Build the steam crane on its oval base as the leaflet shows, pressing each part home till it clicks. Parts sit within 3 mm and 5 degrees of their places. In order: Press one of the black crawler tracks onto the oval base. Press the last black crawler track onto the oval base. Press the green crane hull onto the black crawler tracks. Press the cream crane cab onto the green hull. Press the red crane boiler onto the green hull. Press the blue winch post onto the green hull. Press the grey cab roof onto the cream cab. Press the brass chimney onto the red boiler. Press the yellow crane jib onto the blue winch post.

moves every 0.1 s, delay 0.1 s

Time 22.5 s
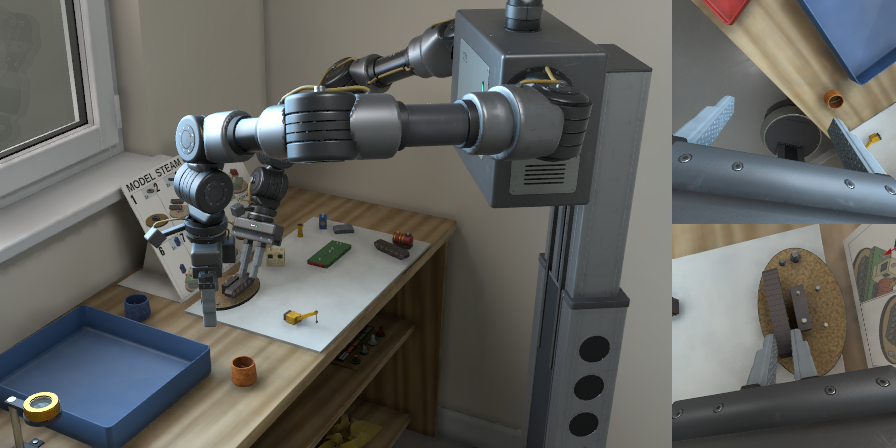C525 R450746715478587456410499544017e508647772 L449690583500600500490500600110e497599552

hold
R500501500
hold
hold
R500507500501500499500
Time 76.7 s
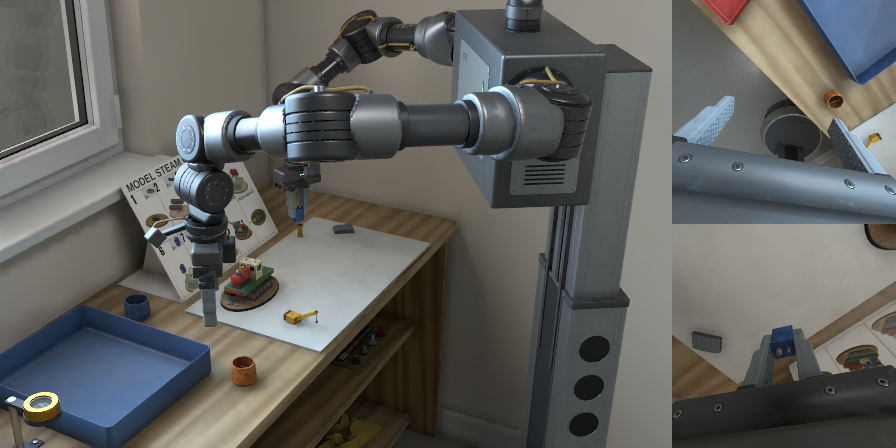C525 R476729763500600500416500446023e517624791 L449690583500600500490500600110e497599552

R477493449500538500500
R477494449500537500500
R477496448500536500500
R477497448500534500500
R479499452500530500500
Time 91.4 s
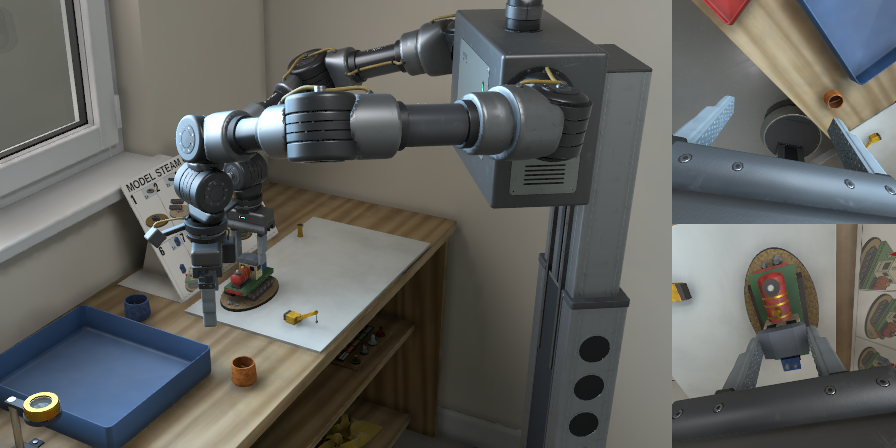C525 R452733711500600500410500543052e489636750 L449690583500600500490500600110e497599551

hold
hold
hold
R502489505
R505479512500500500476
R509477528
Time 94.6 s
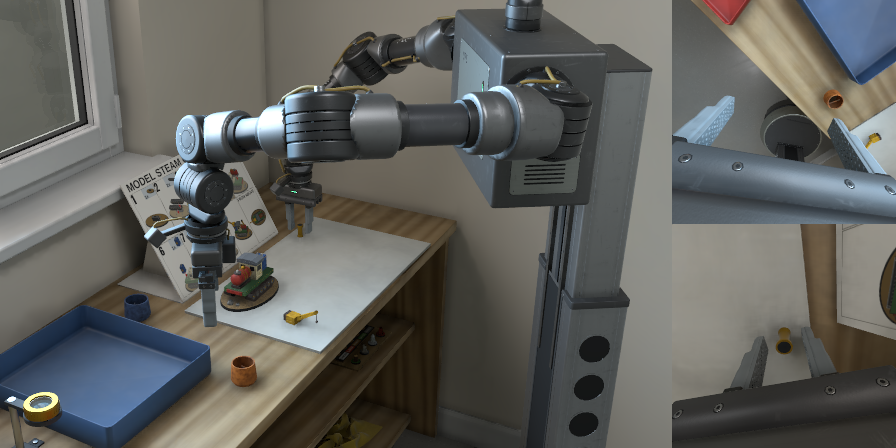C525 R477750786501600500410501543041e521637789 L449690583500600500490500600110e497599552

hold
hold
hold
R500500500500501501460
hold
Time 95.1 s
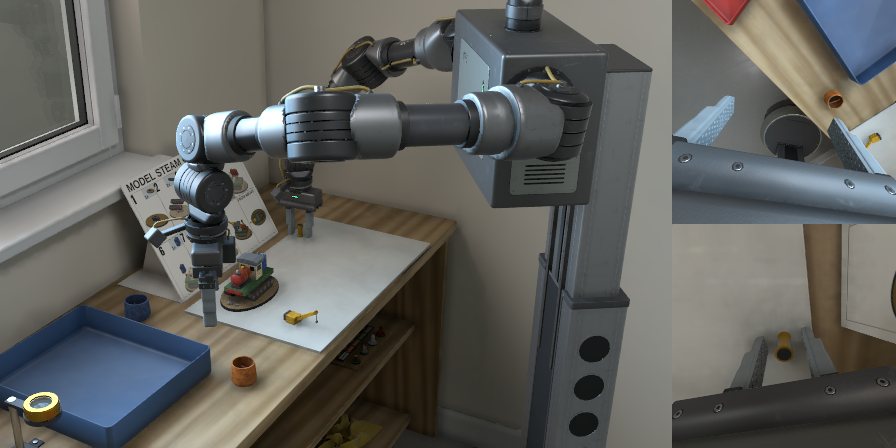C525 R477753786500600500410500543041e520639788 L449690583500600500490500600110e497599552

R500500500500500500500
hold
hold
hold
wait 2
R498487493500499500500e498489503
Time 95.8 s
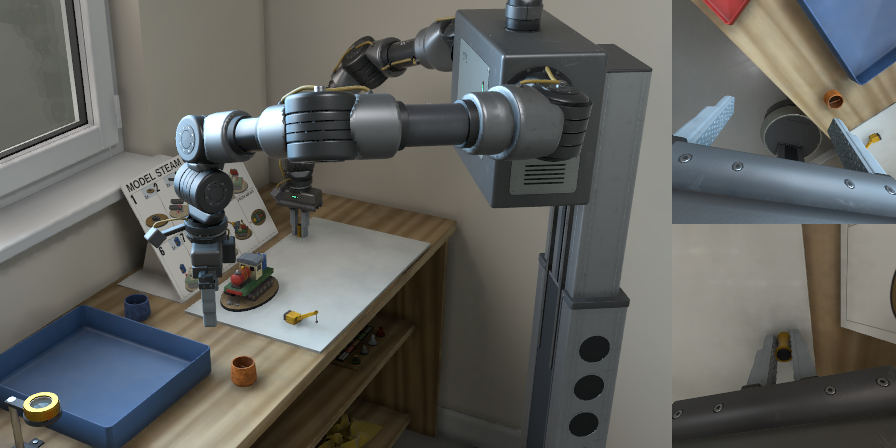C525 R477753786500600500410500543017e520639788 L449690583500600500490500600110e497599552

R495475484500497500500
R490468470500494500500
R486469458500493500500
R482473450500492500500
R481476447500491499500
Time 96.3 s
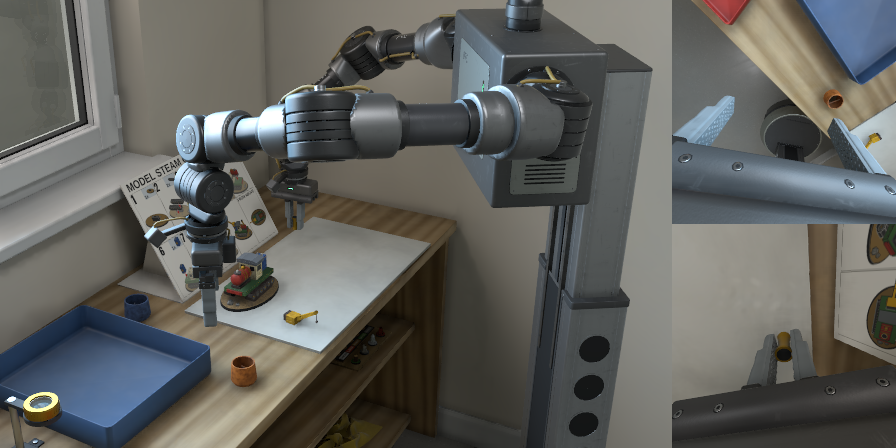C525 R474742776500600500407500537017e518632789 L449690583500600500490500600110e497599552

R481480446500490499500
R480481445500490500500
R480483445500490500500e470495473
R480483445500490500500
R480484444500490499500
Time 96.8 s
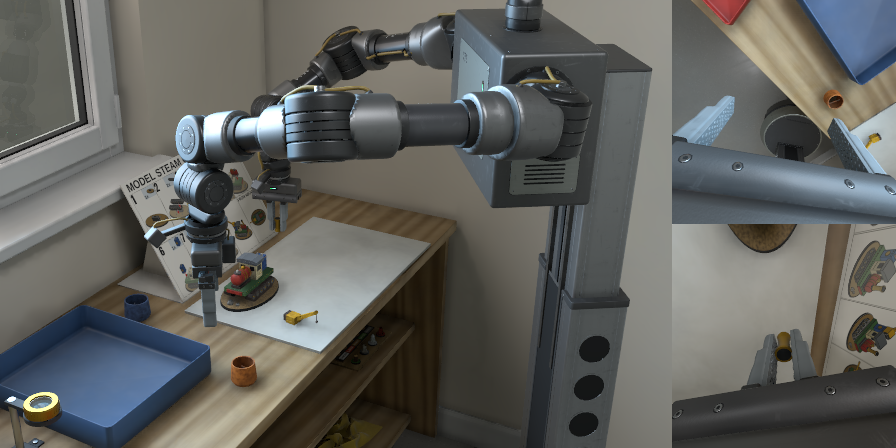C525 R464732750500600500403500522017e507630780 L449690583500600500490500600110e497599552

R481487444500490500500
R480488444500490500500
R480490444500490500500
R480491444500491500500
R480494443500491500500
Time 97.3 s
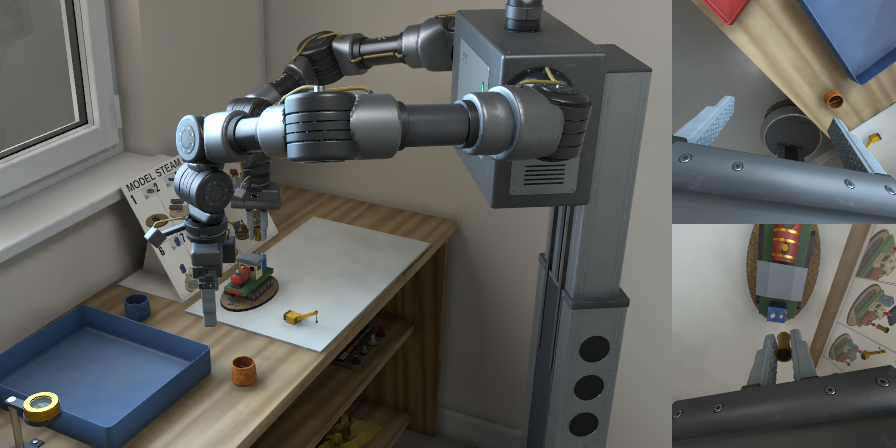C525 R456726725500600500400500507017e492629761 L449690583500600500490500600110e497599552

R481500447500492500500e479501449
R483506454500494500500e484502453
R489511470500496501500
R495513485500498501500
R499509496
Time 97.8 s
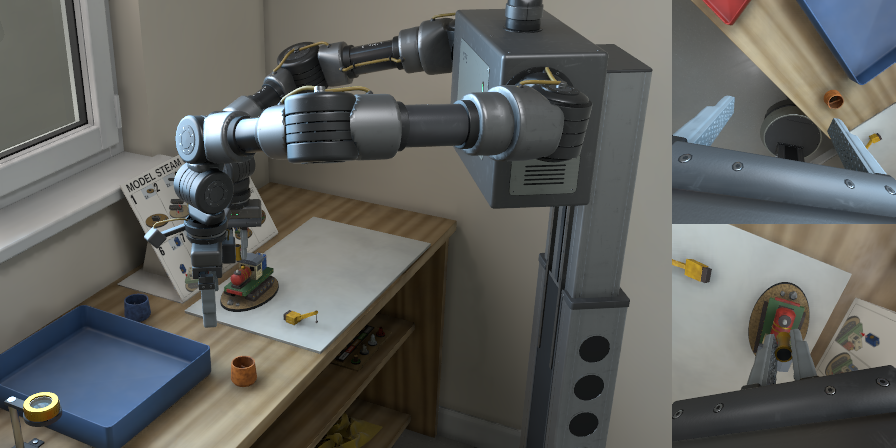C525 R446726699500600500400500494017e483631739 L449690583500600500490500600110e497599552

R500504500
hold
hold
hold
R501504501
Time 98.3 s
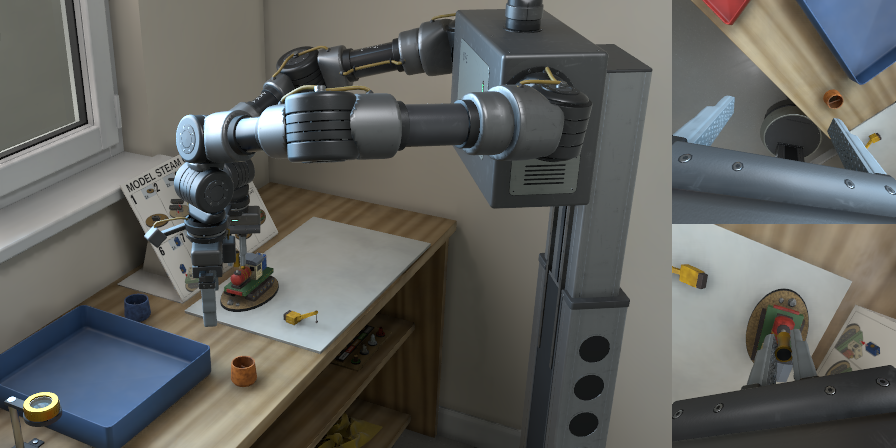C525 R446729698500600500400500493017e483632737 L449690583500600500490500600110e497599552

R501508501499499500500
R501510501
R500507500
R500505500
R500505500
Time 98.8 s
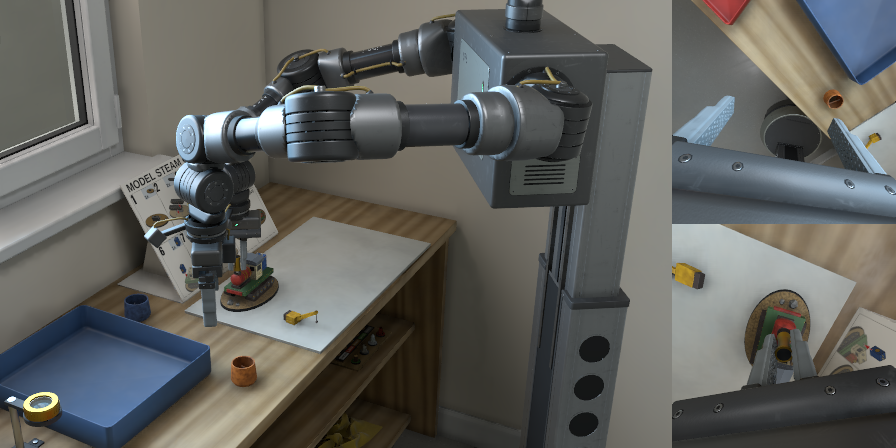C525 R446732699500600500400500492017e484634737 L449690583500600500490500600110e497599551

hold
hold
hold
R500504501
R501507501
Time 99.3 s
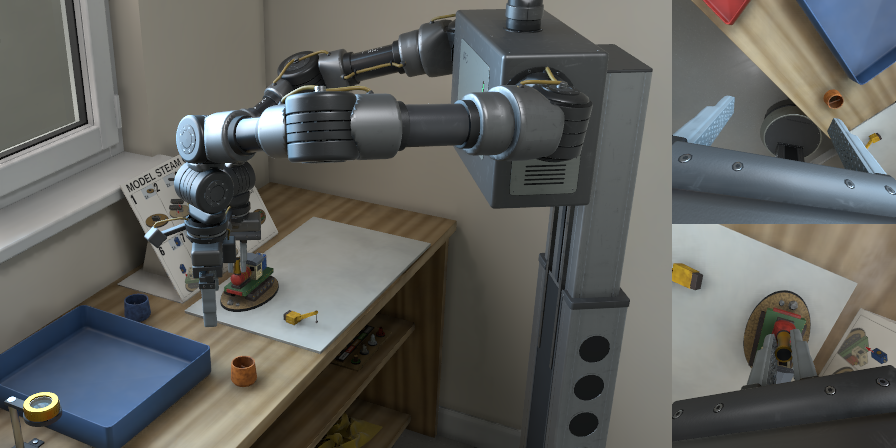C525 R446733698500600499400500492017e484635737 L449690583500600500490500600110e497599551

R501509501
R501510502
hold
hold
R501506501
R500503501
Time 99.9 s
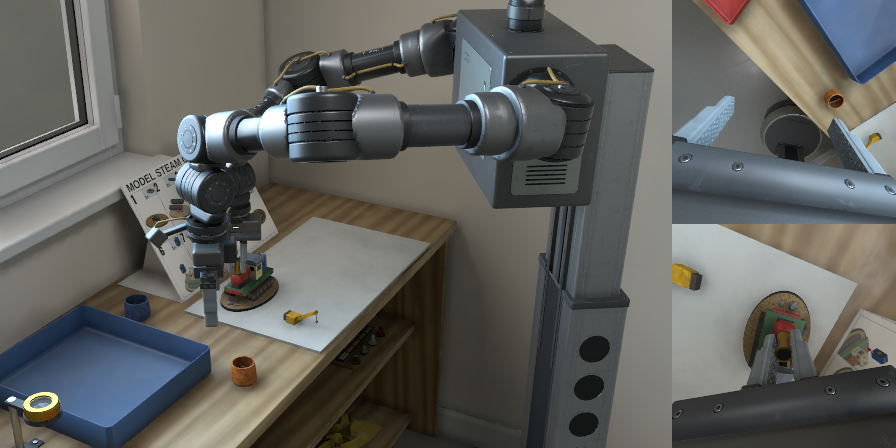C525 R446733698499600499400499492017e484635737 L449689583500600500490500600110e497599552

R500500501
R500498500
hold
hold
hold
R500499500
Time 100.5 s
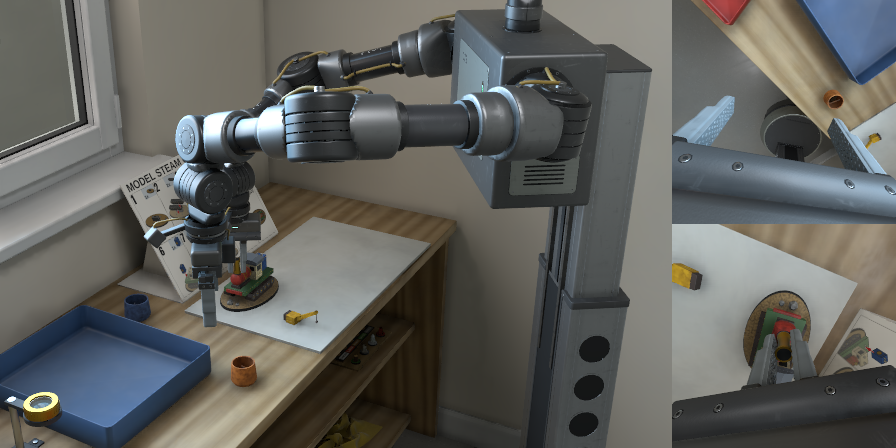C525 R446733699500600500400500492017e484635737 L449690583500600500490500600110e497599552

R500500500500500500513
hold
R501500500
hold
hold
hold
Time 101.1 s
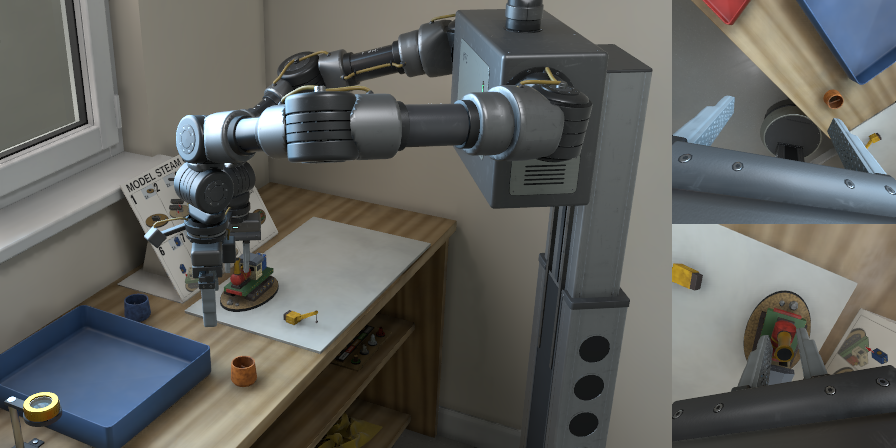C525 R446733698500600500400500492030e484635737 L449690583500600500490500600110e497599551

R500488500
R502476499500499500500
R511470493500492500500
R523477485500484500516
R536491477500474500500
R544505471500468500500
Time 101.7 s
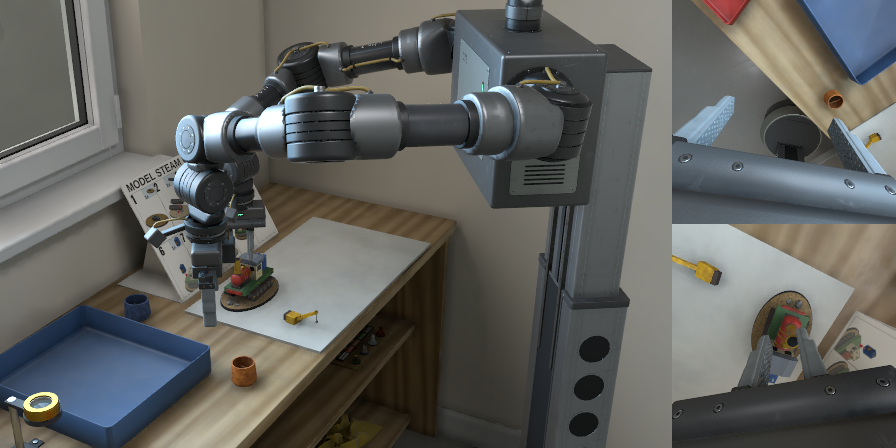C525 R450724696500600500402499482030e483630740 L449690583500600500490500600110e497599552

R548516469501463499500e498506486
R546522470501463499500
R542526473500466499500
R536529477500471500500
R523526486500480500500
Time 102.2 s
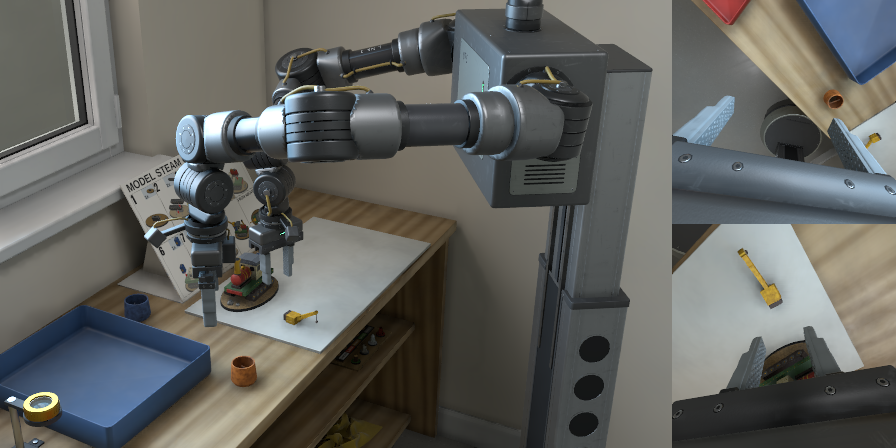C525 R471731682500600500427500431046e483634734 L449690583500600500490500600110e497599552

R512521493500488500500
R503511498
R501505500
hold
hold
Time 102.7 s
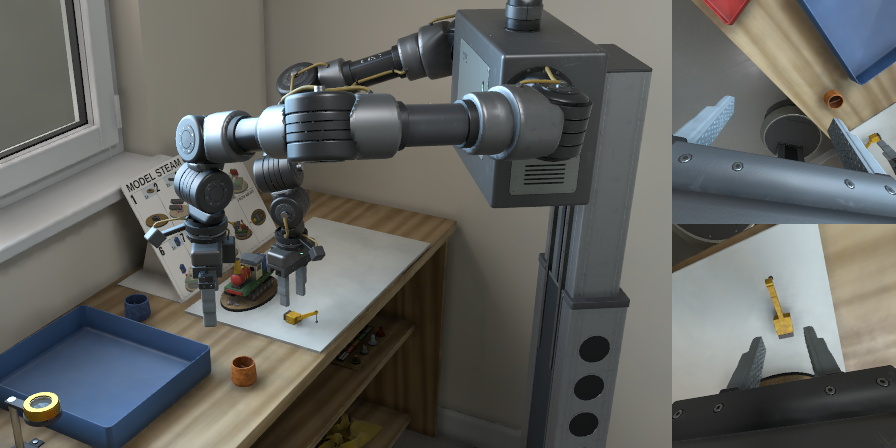C525 R478740678500600500443500418046e484639730 L449690583500600500490500600110e497599552

hold
R500511500
R500522500
R501530500
R500528499
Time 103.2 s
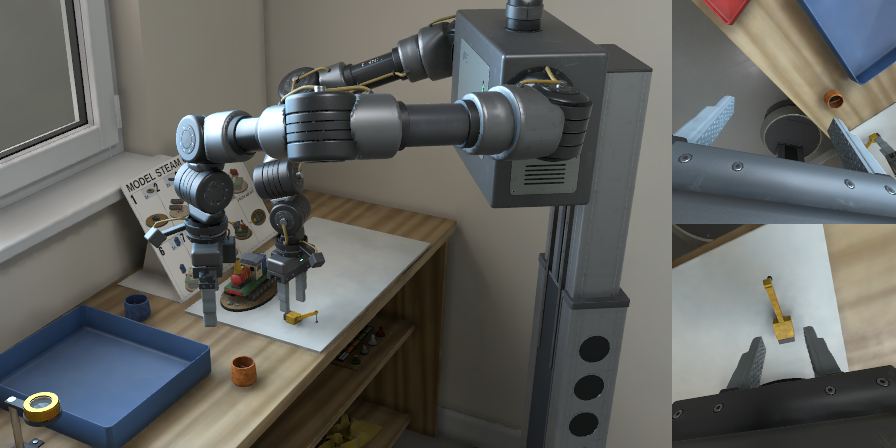C525 R478745678500600501443501418046e485642729 L449690583500600500490500600110e497599552

R500521499
R501513500
R501506500
hold
hold
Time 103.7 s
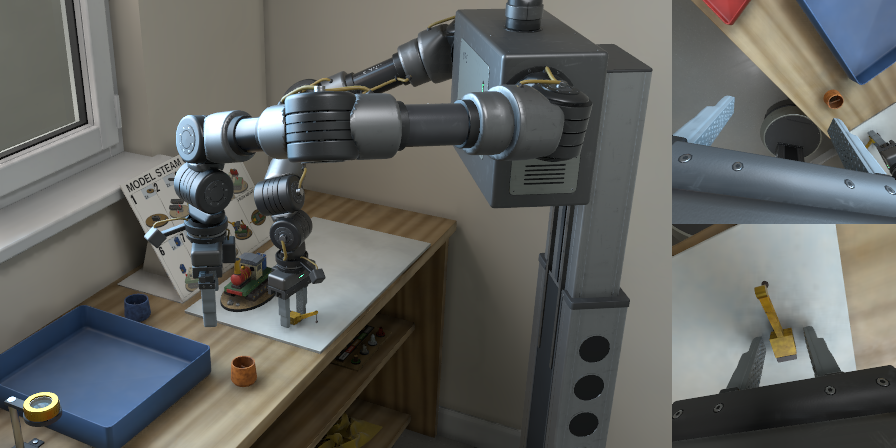C525 R478753678500600500442500418046e487648727 L449690583500600500490500600110e497599551

R500500500500500500460
R500500500500500500460
R500500500500500500460
R500500500499500500470
hold
hold
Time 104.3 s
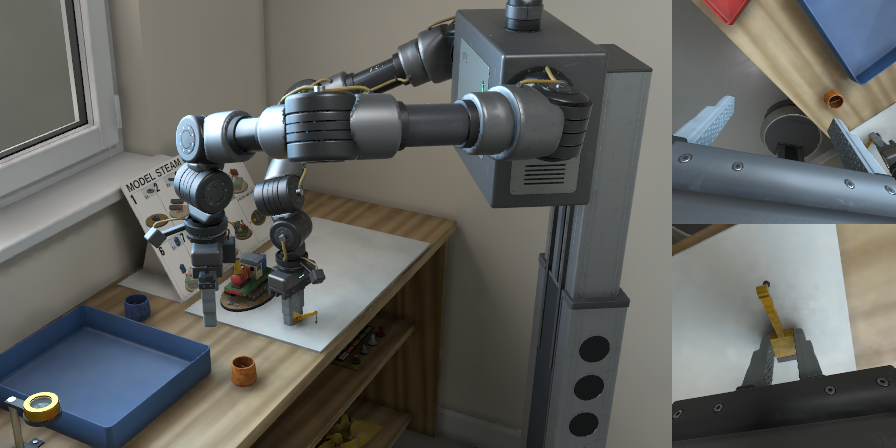C525 R478753678500600500442500418024e487648727 L449690583500600500490500600110e497599552

hold
hold
R499486502500493500500
R497472505500484500500
R493461514500473500500
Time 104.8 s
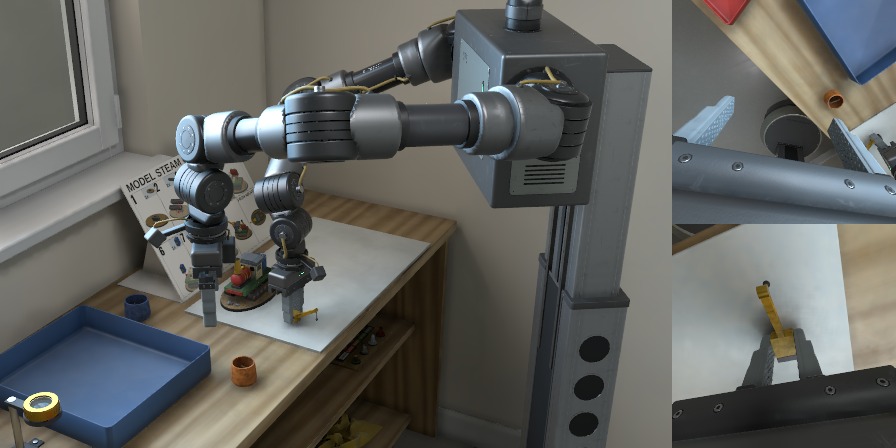C525 R477750678500600500447500415024e487647728 L449690583500600500490500600110e497599552

R490461522501466500500e489459518
R486463529500462500500
R485468531500460499500
R484474533500460499500
R483477535500459500500
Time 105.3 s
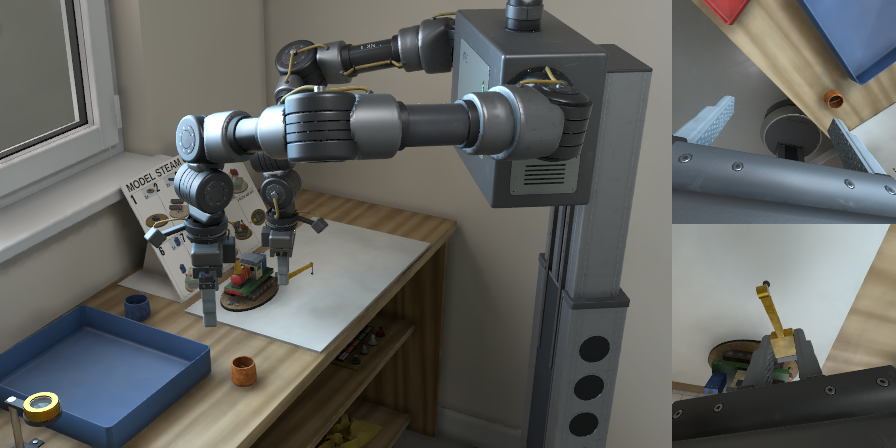C525 R472733690500600500504500400024e482629738 L449690583500600500490500600110e497599552

R482481537500460500500
R481483539500459500500
R480487540500460500500
R479491542500460500500e508488523
R480500540500463500500e509499521
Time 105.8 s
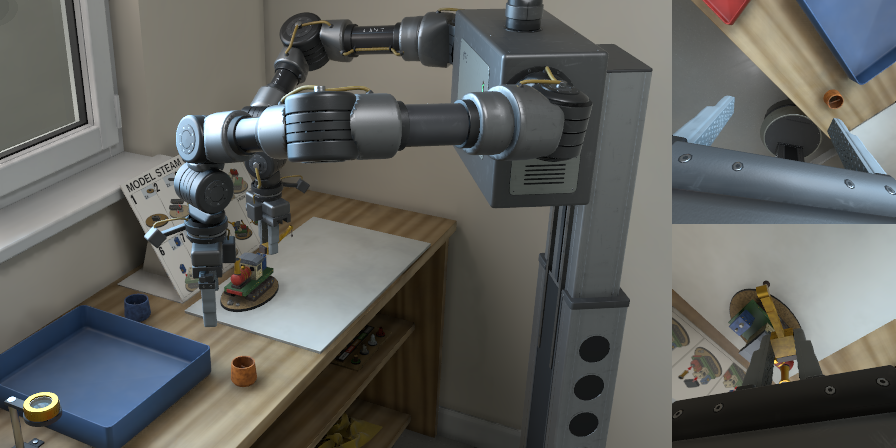C525 R463724709500600500566500425024e484617750 L449690583500600500490500600110e497599552

R483508535500468500500e508509516
R489514522500479501500e505511508
R495514510500488501500e502511502
R499509502
hold
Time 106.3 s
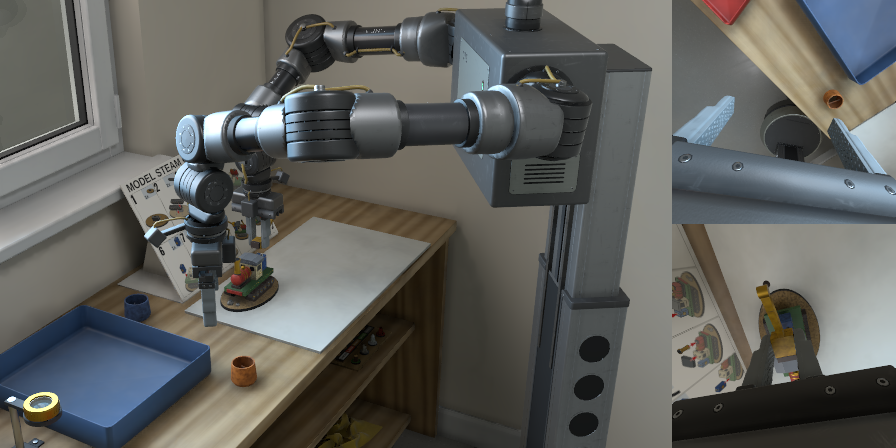C525 R457728721500600500590500455024e488619756 L449690584500600500490500600110e497599552

hold
R501500500
hold
R501503500
R500508500500499500500
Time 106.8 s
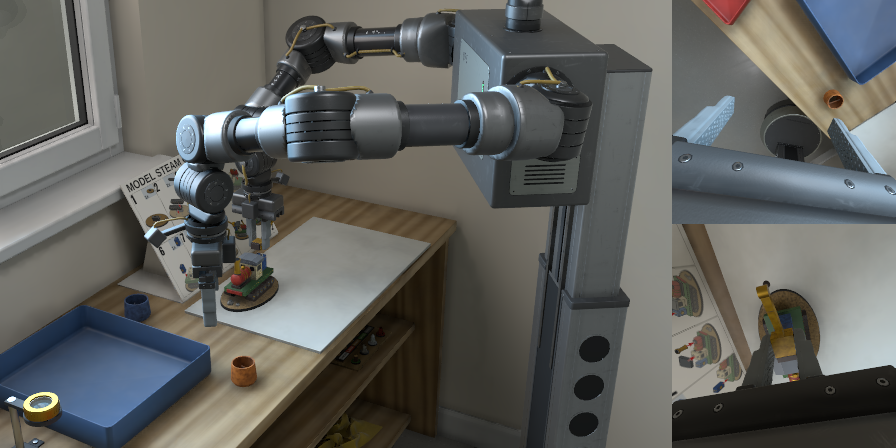C525 R457729721500600500590500457024e488620756 L449690583500600500490500600110e497599551

R500511500
R500509500
R500506500
R501505500
R501504500
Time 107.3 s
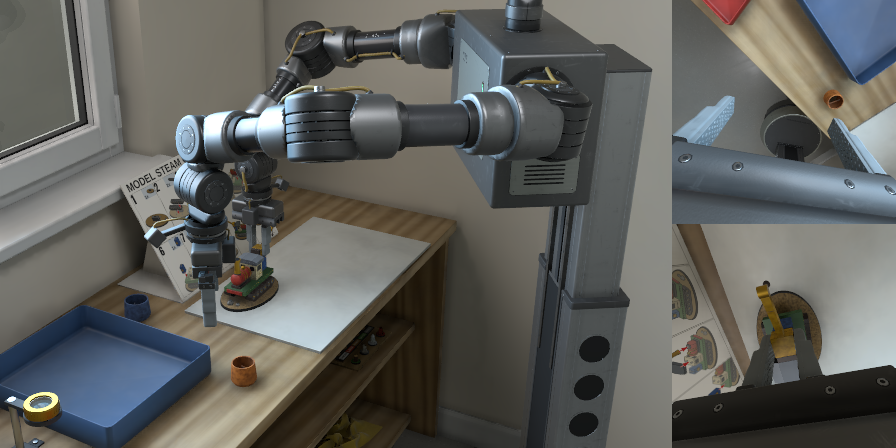C525 R457733721500600500591500457024e488622755 L449690583500600500490500600110e497599551

hold
R500501500
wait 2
R500504499
R499507498
R499509498
R499510498499500500500
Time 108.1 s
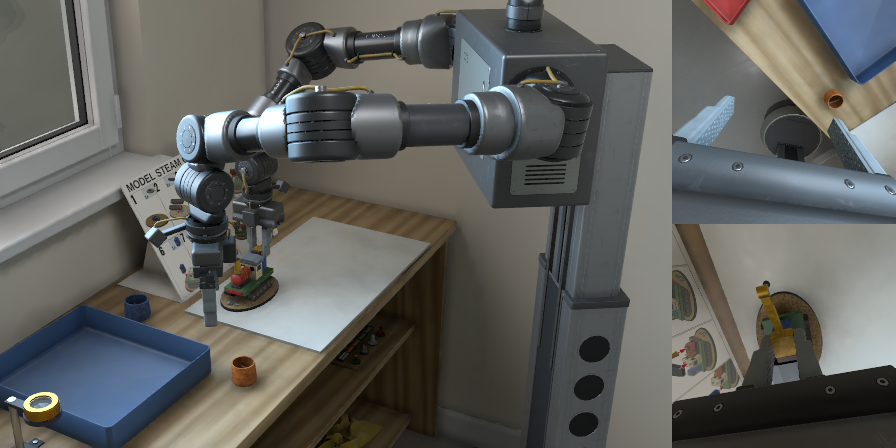C525 R457734721500600500590500457024e487623755 L449689583500600500490500600110e497599552

hold
hold
R500506498
R500503499
R500500500
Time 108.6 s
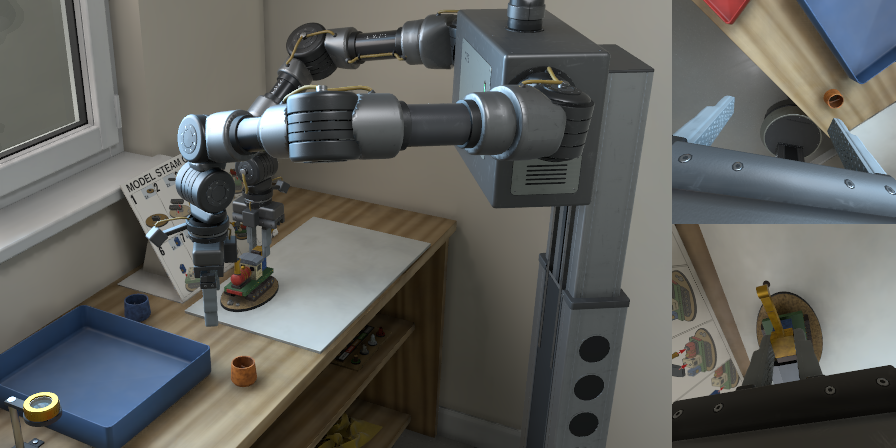C525 R457734721500600500590500457024e487624755 L450689583500600500490500600110e496599552

R500498500
hold
hold
R500499499
R500500499500500500512
hold
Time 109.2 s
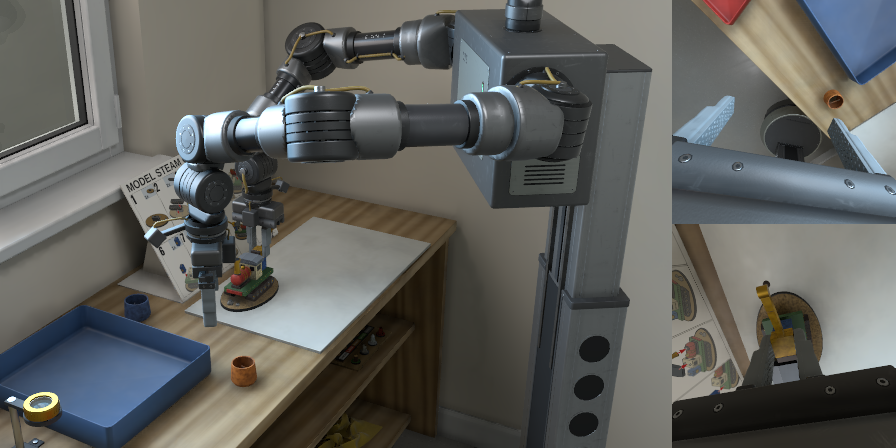C525 R457734721500600500590500457024e488623755 L449690583500600500490500600110e497599551

hold
R501500500
hold
hold
hold
